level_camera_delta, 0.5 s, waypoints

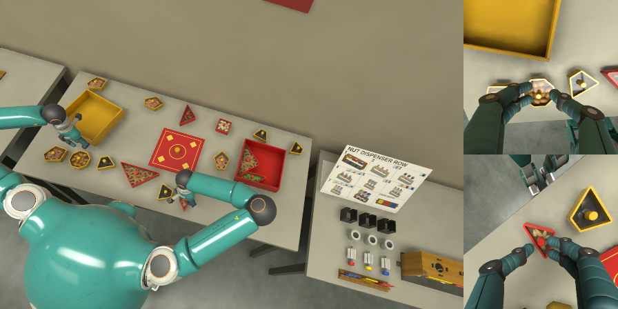R -36 1146 325, 0 100 -1, -67 1 74, 20, tips 0 -19 145, 12 18 147, -12 18 146. L -501 1102 530, 0 100 1, 93 0 -37, 26, tips 0 22 146, 12 -21 146, -12 -20 146. Base. Camera 1208, 13 89 43, 99 -14 0

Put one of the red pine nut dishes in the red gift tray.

R502517502500500499486t500507500i500493500m500493500 L500500500500500500501t500501500i500500500m500500500 B500500500
